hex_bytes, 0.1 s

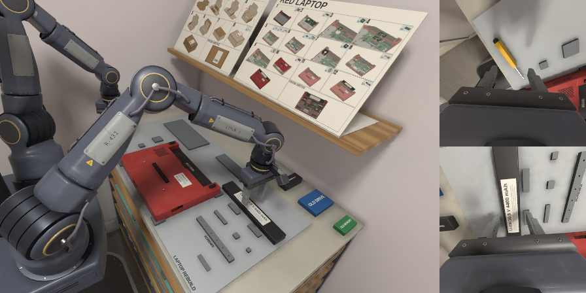R 160 544 546, 0 100 0, -82 0 -57, 58. L -380 531 873, 0 100 0, 100 0 8, 67. Base. Camera 620, 5 55 83, 100 -10 0

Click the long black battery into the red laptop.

80380680B80080080079980680C7EE7FF7F99C5451800800800
